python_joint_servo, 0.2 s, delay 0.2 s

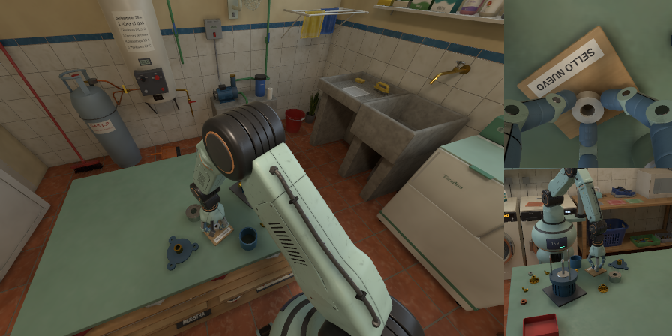R joints -23 44 105 -3 27 -23, 446 192 852, 0 0 -100, 65 76 0, 27, tips 0 -21 147, 19 11 147, -18 11 147. Torso joints 320. Base. Camera 44 182 1573, 66 -25 -71, -35 -94 0
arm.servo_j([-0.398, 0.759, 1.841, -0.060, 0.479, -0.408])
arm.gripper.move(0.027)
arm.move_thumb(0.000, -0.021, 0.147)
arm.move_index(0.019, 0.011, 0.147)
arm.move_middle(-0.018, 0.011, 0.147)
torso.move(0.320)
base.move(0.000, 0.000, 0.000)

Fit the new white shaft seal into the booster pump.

arm.servo_j([-0.399, 0.734, 1.848, -0.058, 0.497, -0.409])
arm.gripper.move(0.009)
arm.move_thumb(0.000, -0.012, 0.142)
arm.move_index(0.008, 0.005, 0.141)
arm.move_middle(-0.008, 0.004, 0.141)
